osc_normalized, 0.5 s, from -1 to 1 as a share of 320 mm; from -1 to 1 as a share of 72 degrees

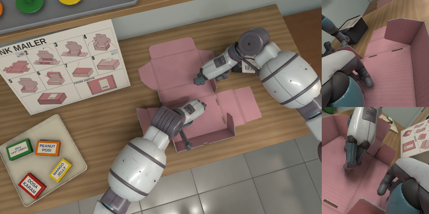R 932 -94 51, -1 0 -100, 5 100 -1, 26, tips 24 26 134, 25 91 135, 9 54 93. L 815 26 10, 1 -1 -100, -46 89 -1, 35, tips 22 -20 139, 23 -96 141, 8 -54 93. Camera 619 225 1007, 26 -10 -96, -29 -96 2

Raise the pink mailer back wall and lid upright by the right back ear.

[0.007, -0.057, -0.002, -0.004, 0.000, 0.001, 0.72, -0.001, 0.017, -0.001, 0.004, -0.026, 0.000, 0.000, 0.000, 0.000, 0.000, 0.000, 0.000, 0.000, 0.000, 0.000, 0.32, 0.000, 0.000, 0.000, 0.000, 0.000, 0.000, 0.000, 0.000, 0.000]
